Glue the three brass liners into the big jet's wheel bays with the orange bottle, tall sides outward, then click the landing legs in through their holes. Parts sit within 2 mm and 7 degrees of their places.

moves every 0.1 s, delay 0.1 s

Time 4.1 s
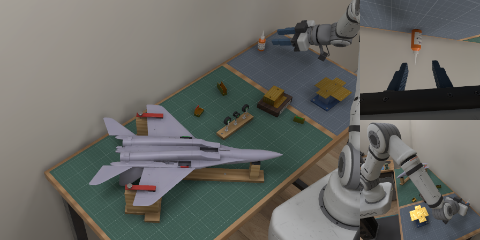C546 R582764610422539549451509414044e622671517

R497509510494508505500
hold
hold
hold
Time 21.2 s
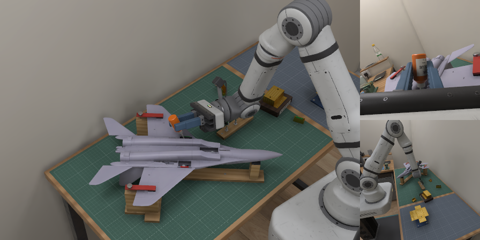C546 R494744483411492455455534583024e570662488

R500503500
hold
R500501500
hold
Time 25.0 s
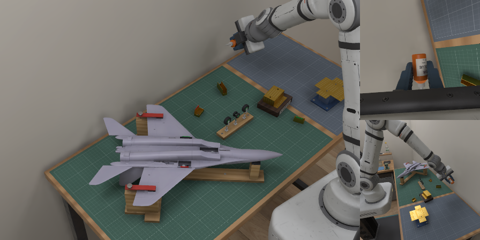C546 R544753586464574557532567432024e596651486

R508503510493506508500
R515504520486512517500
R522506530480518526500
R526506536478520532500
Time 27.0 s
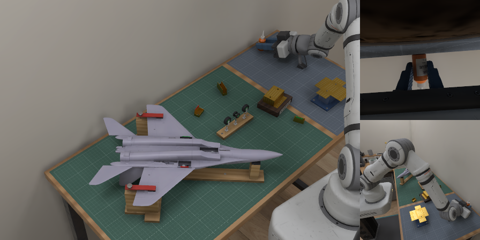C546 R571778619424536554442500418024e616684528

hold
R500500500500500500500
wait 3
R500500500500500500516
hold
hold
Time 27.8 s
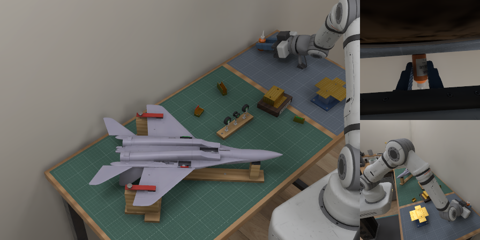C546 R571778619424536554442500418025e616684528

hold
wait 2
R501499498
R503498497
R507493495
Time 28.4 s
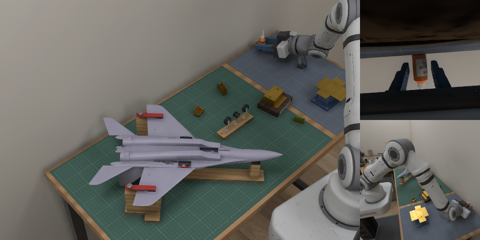C546 R571778619424536554442500418040e616684528

R509488494
R510480493
R509473493499499499500
R507467492500497498500
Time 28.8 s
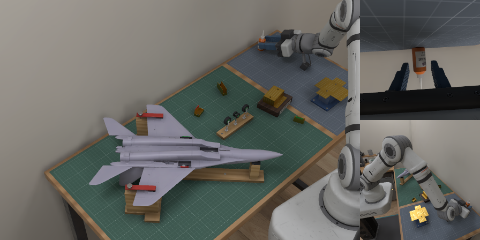C546 R574773616424536554442500418040e617680525

R503465489501495496488
R496468485503491493500
R489472482505487490500
R481481478507482486500
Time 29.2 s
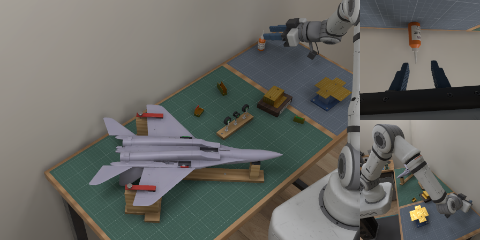C546 R575760612423540549448504415039e618671517

R477491474509477482500
R474502470511472479500
R473509467512469477500
R473513466512467477500
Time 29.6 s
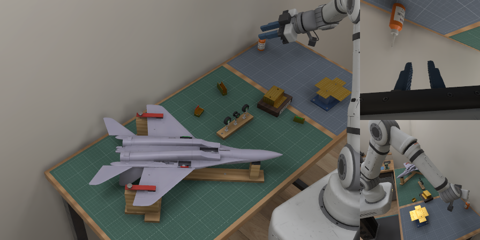C546 R567755602421553531479524405028e614665511

R474513467513466478500
R476514468513465479500
R477514469513465479500
R478513469513464479500
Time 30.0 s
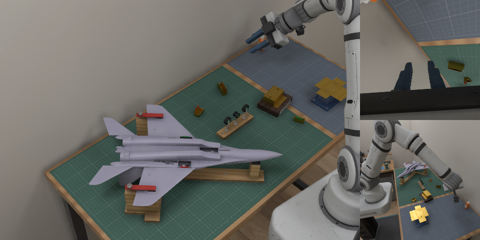C546 R556761589432573508532539414028e606664509

R479512470512464480500
R480512472512464481500
R480511473512463481500
R480511474512463482500
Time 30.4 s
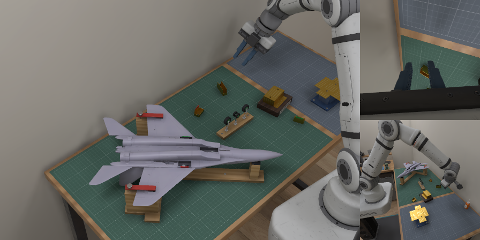C546 R547766577455589494578536449028e596663506

R480510475511463482500
R483509478510466484500
R484507482509469485500
R487505485507474488500
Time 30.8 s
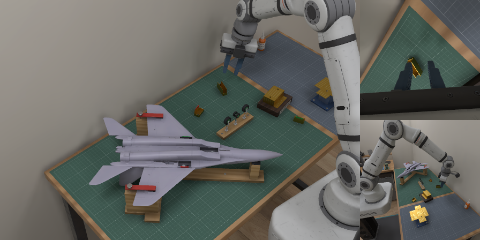C546 R539770567483598493598517500028e586663501

R489504488506479490500
R493502492504485494500
R495501495503490496500
hold
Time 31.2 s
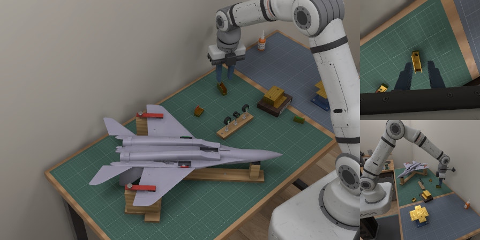C546 R534772562498600498595502531028e579663498

R499500499
R500500499500500500500
hold
hold
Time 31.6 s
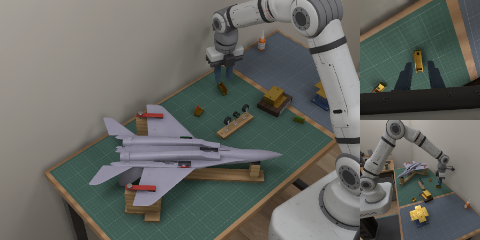C546 R534772562500600500594500535028e579663497

R500500499
R500501497
R500502495
R500504494
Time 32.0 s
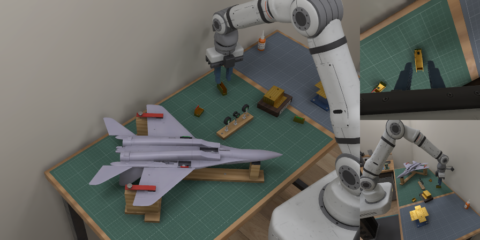C546 R533772561500600500594500535028e579663497

R500506495
R500509496500499500500
R500511498
R500511500
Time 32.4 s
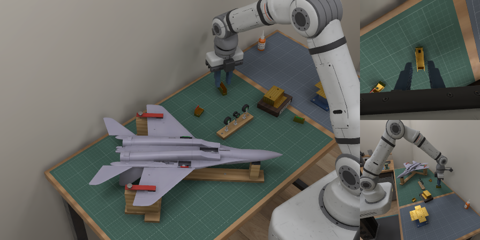C546 R533775559500600500593500536028e578663497

R500508500
R500505500
hold
R501501500
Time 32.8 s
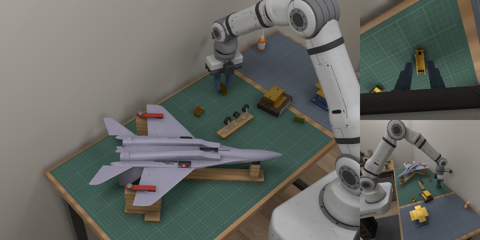C546 R533778559500600500593500536028e577664498

R501500500500500500472
hold
hold
hold
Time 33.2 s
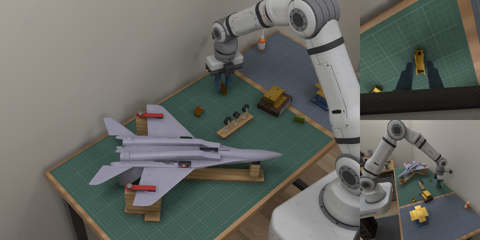C546 R534778559500600500593500536020e577664498

R500500500
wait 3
R500497500
R500494499
R499488495500499500500
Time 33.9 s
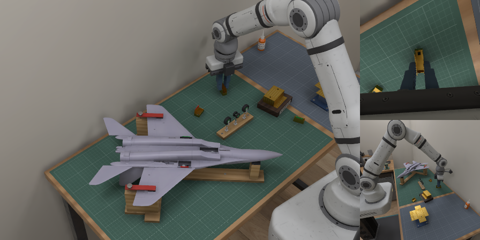C546 R534778559500600500593500536014e577664498

R498484489499497499500
R495479480499494499500
R494476470498491499500
R492472459498487499500
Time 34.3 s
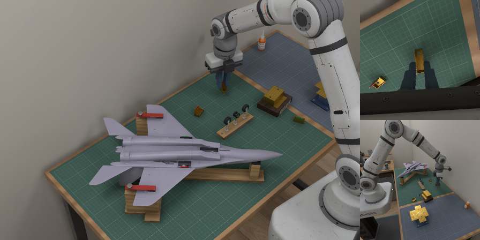C546 R533772555501600499592500540014e578661494

R491469450498484499500
R490469442498481499500
R490470436498478499500
R490470433498476499500
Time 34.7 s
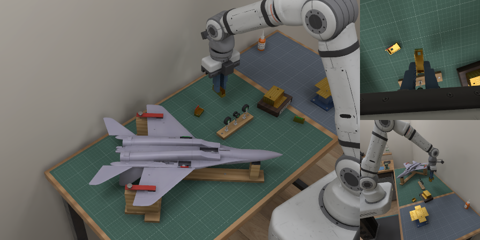C546 R529761536503600497581499558014e582652480

R489470433498475500500
R489470433499475500500
R489471433499474501500
R489472434500473502500
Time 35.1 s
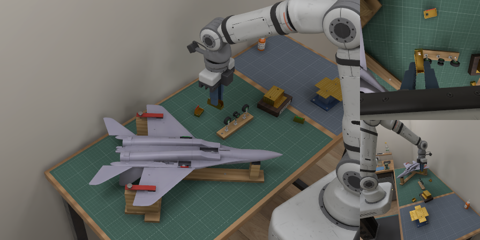C546 R524749509504600497557500582014e589645463

R490475437500474502500
R492482444500476502500
R494491452499479502500
R495499462499483502500
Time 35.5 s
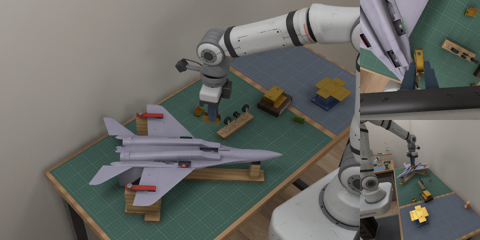C546 R520739484502600500525500597014e598642452

R496505471500488501500
R497510481500492501500
R499513489500495501500
R500513496
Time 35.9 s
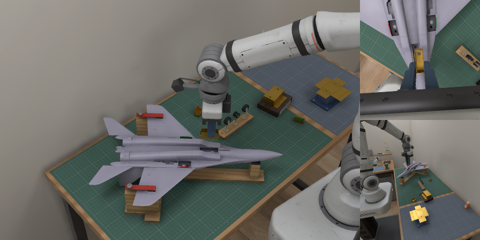C546 R519740472501600500507500600014e600641449

R500510499
R500506500
hold
hold
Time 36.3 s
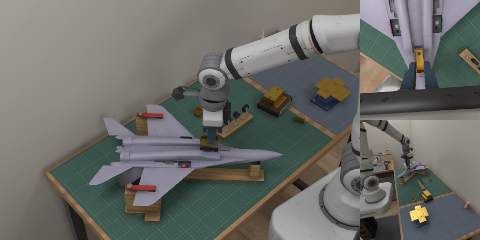C546 R519744471500600500505500600014e598642449

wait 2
R500501500
R500503500
R500505500
R500506499
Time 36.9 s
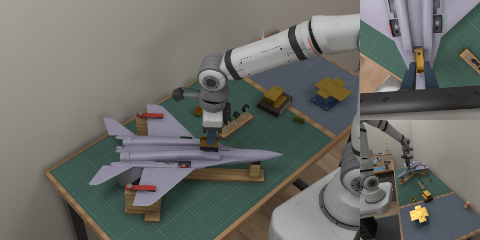C546 R519745471500600500505500600014e598642449

R501506499
R501506499
R500506500
R500506500
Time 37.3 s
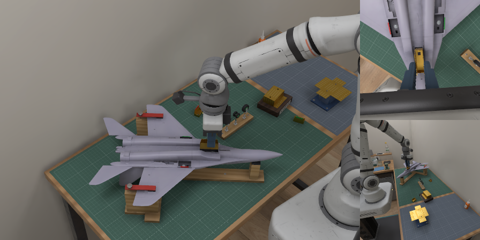C546 R519748470500600500505500600014e597642449

R500506500
R500505500
R500505500
R500506500
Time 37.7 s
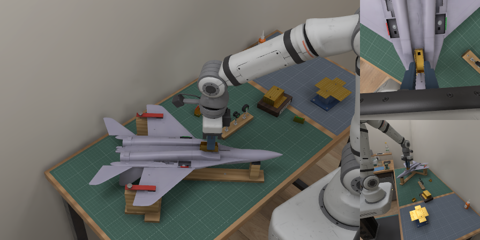C546 R519750470500600500505500600014e596642450

R500506500
R500505500
R500504500
R500503500
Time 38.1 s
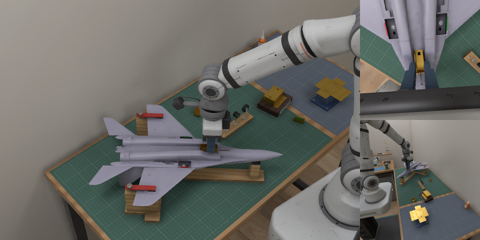C546 R519752470500600500505500600014e595642450

hold
hold
R500500500
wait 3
R500500500500500500510
R500500500500500500507
hold
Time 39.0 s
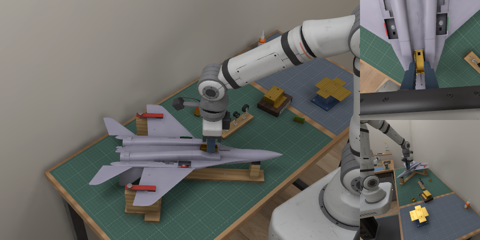C546 R519753470500600500505500600015e594642450

hold
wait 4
R500498500
R500495500
R499490500
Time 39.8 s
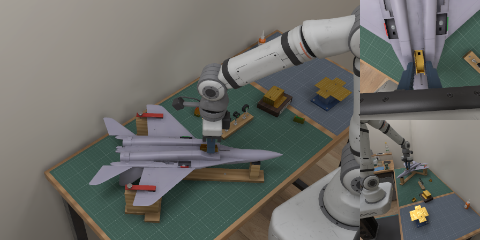C546 R519752470500600500505500600021e594642450

R499485501500501500500
R499483504500504500500
R499483508500509499500
R498486514500515499500
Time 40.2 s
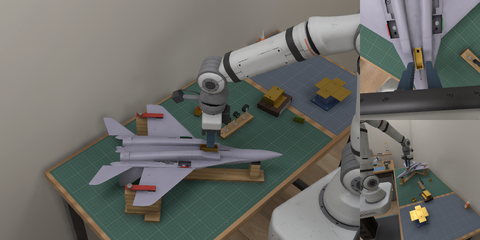C546 R519746471500600500508500600021e597642450

R497491520500520499500
R497499528500526499500
R496506533500532498500
R495515539500537498500
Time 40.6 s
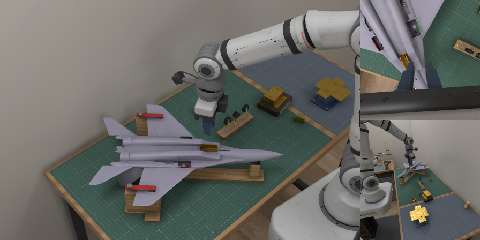C546 R518744480502600499538500592021e595642451

R495521542500540498494
R495524544501541499500
R495524544502541499500
R495524545502541499500
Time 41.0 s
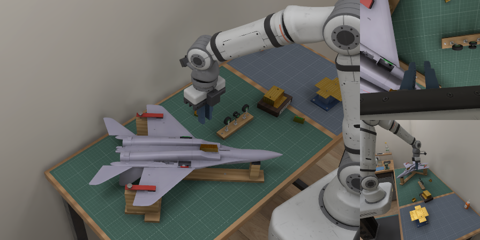C546 R516752497503600498581499559015e586645459

R494525545502542500500
R494525546502542500500
R494525546502541501500
R495524543502538501500
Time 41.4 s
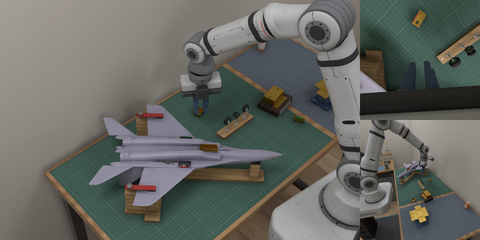C546 R514762515503600497600497504015e577651471

R496522539502534501500
R497517532502528501500
R498514526502523501500
R499510519502517501500
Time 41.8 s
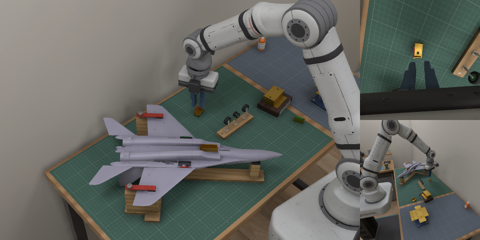C546 R512771530501600498592499460015e571658481

R499507512501511500500
R499503506501505500500
R500501502
hold
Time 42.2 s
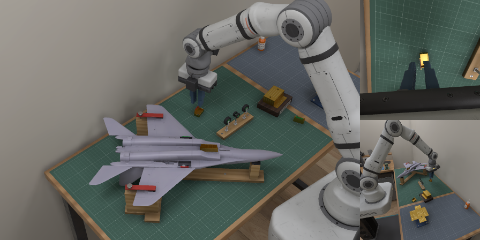C546 R512773535500600500585500448015e569660485

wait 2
R499501499
R499503498
R499506498
R499509498
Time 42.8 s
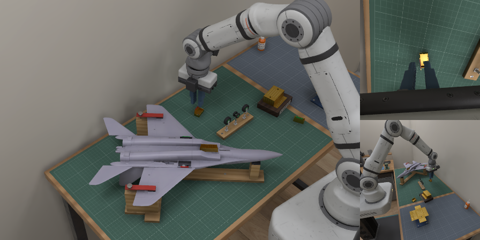C546 R512774535500600500586500448015e569661485

R499510498
R500511499
R500509500
R500506500
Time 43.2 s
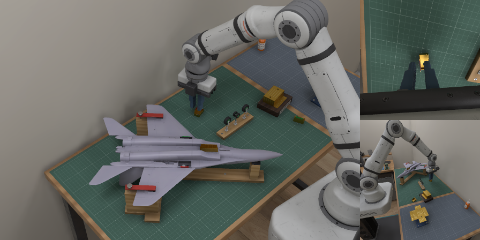C546 R511778534500600500586500448015e567662486

hold
hold
R500500500500500500485
hold
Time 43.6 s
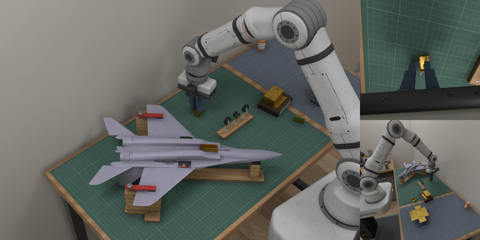C546 R511779534500600500586500448015e567662486

hold
hold
hold
hold
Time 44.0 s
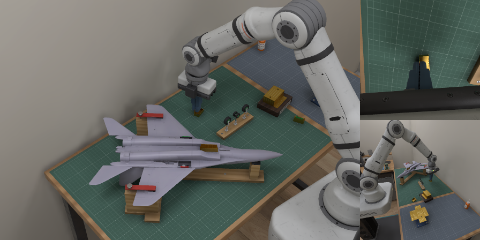C546 R511779534500600500586500448000e567663486

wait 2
R500497500
R500493500
R500486500
R500480500
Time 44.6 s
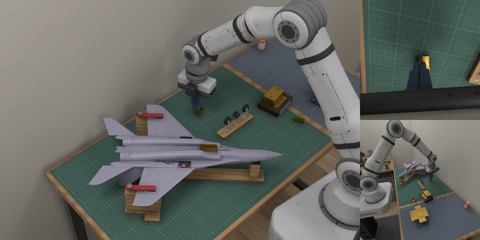C546 R511778534500600500586500448000e567662486

R499470500500499500500
R499463498500498500500
R499459491499493500500
R498458483499488500500
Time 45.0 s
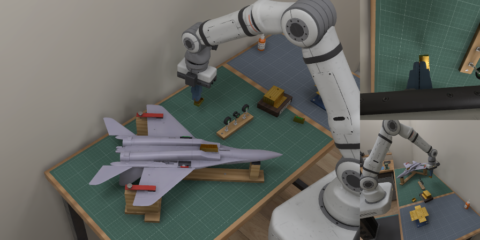C546 R511765534500600500587500450000e571658483

R497460474499482500500
R496465466499476499500
R495474457499469499500
R494481451499464499500
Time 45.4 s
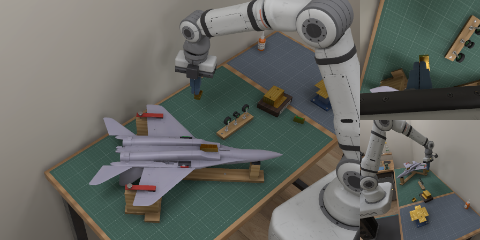C546 R510750522501600499597499476000e576652474

R494486447499461500500
R494488445498459500500
R493490445498458500500
R493490445499457500500
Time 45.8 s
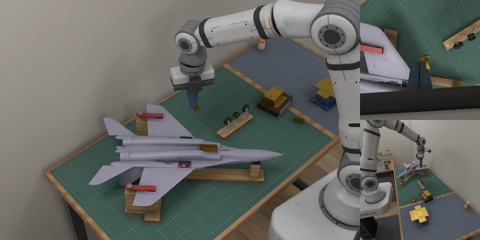C546 R507745501502600499595499530000e581648463

R493490446499457501500
R494490446499458501500
R494491448499459501500
R494494450499460501500
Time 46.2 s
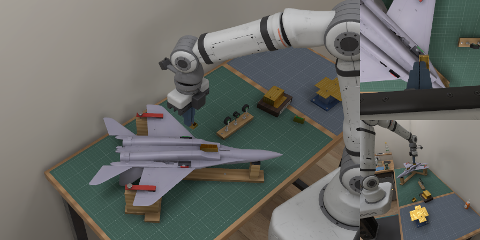C546 R504741479501600500562500578000e585645455

R495499456499465501500
R495505463499470501500
R497510471500477501500
R498514478500482500500
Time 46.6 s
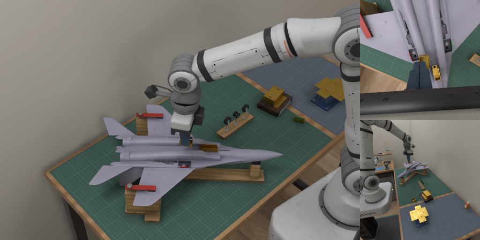C546 R502741462500600500519500598000e586644450

R499516486500489500500
R499516493499494500500
R500513497
R500509499
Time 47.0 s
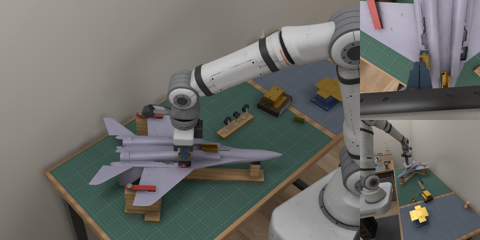C546 R501747457500600500505500600000e584645448

R500505500
hold
hold
hold
R500500500
